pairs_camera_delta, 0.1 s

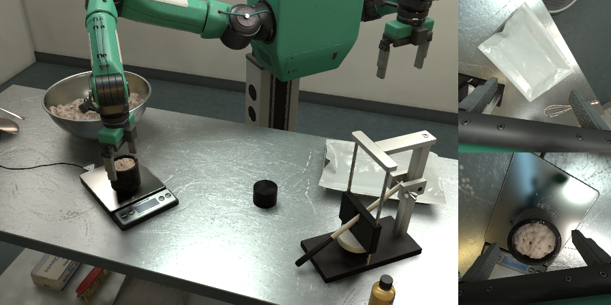R -275 25 1273, 1 82 58, 27 -56 78, 110. L 422 -209 1212, 1 81 58, 89 -27 36, 110. Camera 1758, -1 -81 -58

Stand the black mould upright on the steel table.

R: position x=-1 y=+17 z=+12 rotation rx=-0.1 ry=+0.0 rz=+0.1 | L: position x=+0 y=+0 z=+0 rotation rx=-0.1 ry=+0.0 rz=+0.0
